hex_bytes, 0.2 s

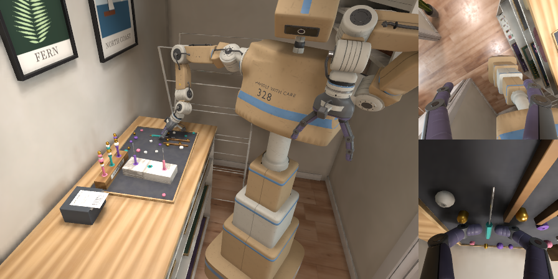R -248 797 1244, -58 82 5, -8 1 -100, 19, tips 0 -18 130, 0 18 130. L 315 380 577, 0 100 0, -77 0 64, 126, tips 0 75 146, 0 -74 147. Base. Camera 806, 2 54 84, 100 -4 0

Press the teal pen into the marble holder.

800800800800800800EAD8008217FC8007E57FE800800800800800800000800800800800800800800800800
